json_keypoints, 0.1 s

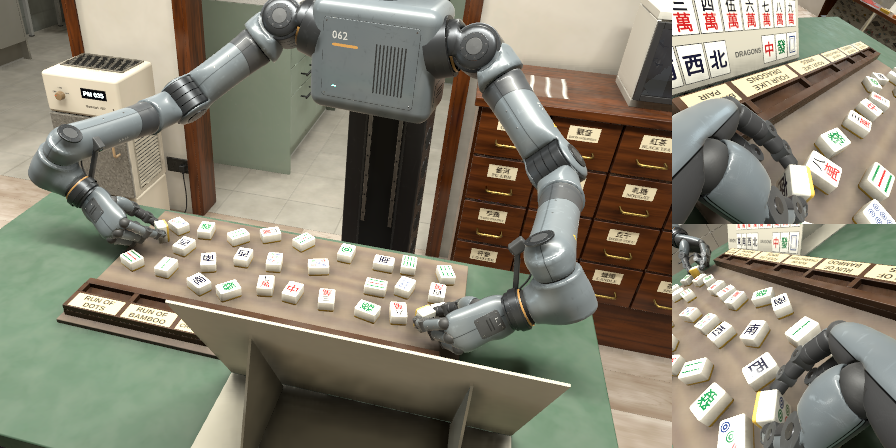R 534 -287 39, -63 51 -59, 72 67 -19, 14, tips 16 24 124, 25 64 125, 6 45 64, -14 43 56. L 560 282 40, -47 -67 -58, -87 46 18, 13, tips 17 -26 124, 25 -66 125, 6 -45 63, -14 -43 56. Base. Camera 1302 377 675, -79 -29 -53, -37 93 5
{"right": {"points": [609.4, -348.5, 109.4, 522.0, -298.1, 42.3, 546.4, -275.5, 36.0], "thumb": [16.3, 24.2, 123.6], "index": [25.1, 64.2, 125.0], "middle": [5.6, 44.8, 63.6], "ring": [-13.6, 42.8, 56.0]}, "left": {"points": [616.3, 361.5, 109.0, 545.4, 289.2, 42.5, 574.2, 274.0, 36.6], "thumb": [17.2, -26.0, 123.6], "index": [25.2, -66.3, 125.2], "middle": [5.6, -45.0, 63.1], "ring": [-13.6, -43.0, 56.1]}, "base": [0.0, 0.0, 0.000]}

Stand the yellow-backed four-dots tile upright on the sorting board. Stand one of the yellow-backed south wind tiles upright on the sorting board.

{"right": {"points": [610.0, -348.2, 109.7, 522.0, -298.2, 42.8, 547.4, -274.8, 36.2], "thumb": [16.3, 23.2, 123.6], "index": [25.1, 66.2, 125.0], "middle": [5.6, 45.0, 64.1], "ring": [-13.5, 42.9, 55.9]}, "left": {"points": [616.5, 361.4, 108.9, 544.8, 289.6, 42.5, 575.1, 273.6, 36.2], "thumb": [17.2, -24.0, 123.6], "index": [25.2, -66.9, 125.0], "middle": [5.6, -45.0, 63.0], "ring": [-13.5, -43.0, 56.0]}}
